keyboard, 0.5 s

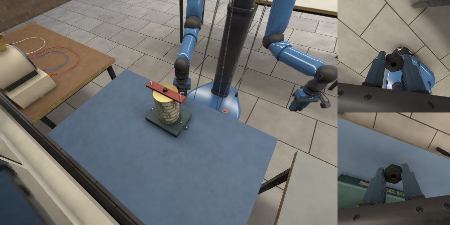R 26 744 663, 0 100 0, 100 0 -8, 30. L 605 718 514, 0 100 0, -100 0 3, 31. Base. Camera 800, -6 81 59, 100 8 0

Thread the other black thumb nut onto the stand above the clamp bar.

R> a17 r23 w24 q44 x29 L> x31
